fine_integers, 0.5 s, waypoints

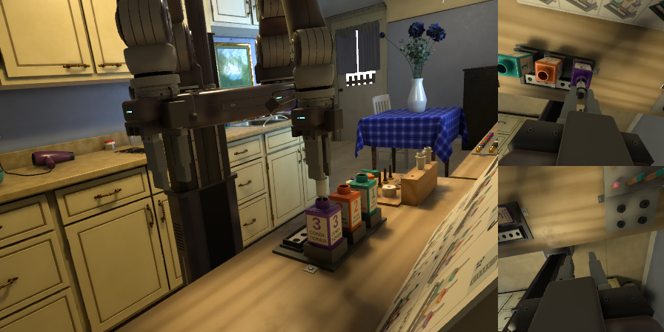R 285 -374 228, -1 1 -100, 1 -100 -1, 30. L 389 -120 181, 0 0 -100, 2 -100 0, 18. Base. Camera 715 -634 347, -69 69 -23, 72 68 -11
28474,-37402,22846,-31343,-230,114,3007,38942,-11984,18133,31377,273,37,1803,0,0,0

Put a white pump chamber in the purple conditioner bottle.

28474,-37385,22893,-31352,-229,110,3007,39135,-11987,16862,31365,336,94,1310,31,-25,-5
